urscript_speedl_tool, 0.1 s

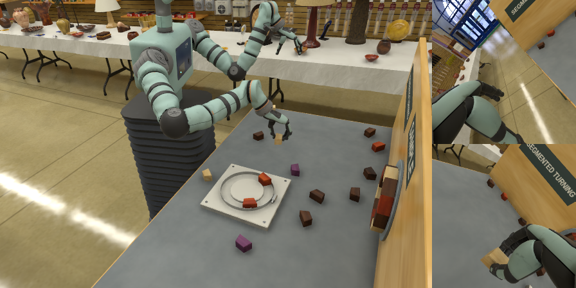R 183 593 900, 1 100 0, 96 -1 -29, 20, tips 13 23 104, 17 56 105, 4 56 105. L 299 438 1353, 0 100 0, -97 0 24, 81, tips 13 10 103, 18 -89 104, 3 -90 105. Base. Camera 676, -4 56 83, 100 8 0

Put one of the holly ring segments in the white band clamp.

speedl(in_tool([-0.258, -0.128, 0.002, 0.03, 0.01, -0.78]), a=5) # right
rq_move(239) # right
set_thumb([0.000, 0.000, 0.000]) # right
set_index([0.000, 0.000, 0.000]) # right
set_middle([0.000, 0.000, 0.000]) # right
speedl(in_tool([0.003, 0.001, -0.001, 0.00, 0.00, 0.00]), a=5) # left
rq_move(0) # left
set_thumb([0.000, 0.000, 0.000]) # left
set_index([0.000, 0.000, 0.000]) # left
set_middle([0.000, 0.000, 0.000]) # left
set_base([0.000, 0.000, 0.00])
